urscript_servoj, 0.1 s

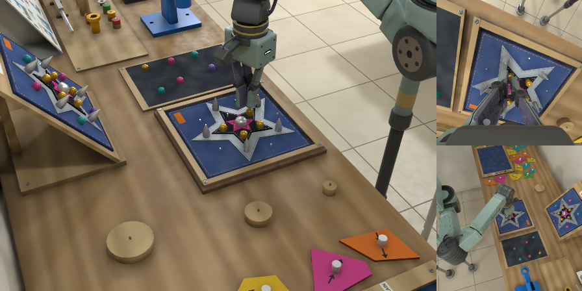R joints 91 108 -72 128 -65 92 21, 548 -129 52, 0 0 -100, -33 94 0, 4. Torso joints 573. Base. Camera 978 637 681, -32 -69 -65, -90 44 -2
servoj([1.5877, 1.8880, -1.2523, 2.2361, -1.1267, 1.6059, 0.3718])
rq_move(247)
set_torso([0.573])
set_base([0.000, 0.000, 0.0000])

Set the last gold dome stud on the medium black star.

servoj([1.5866, 1.8992, -1.2308, 2.2039, -1.1066, 1.6367, 0.3345])
rq_move(210)
set_base([0.000, 0.000, 0.0001])
